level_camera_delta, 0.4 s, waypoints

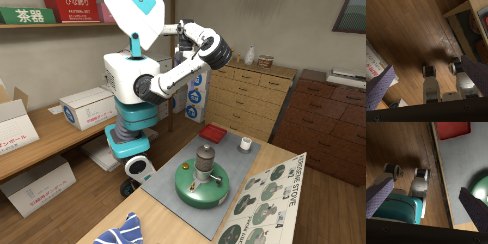R 20 320 867, 0 100 0, 53 0 -85, 128. L 24 350 1178, 0 100 0, 53 0 -85, 128. Base. Camera 682, 3 54 84, 100 -5 0

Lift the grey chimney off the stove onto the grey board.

R500500500500500500500 L501500499500500500500 B499500449
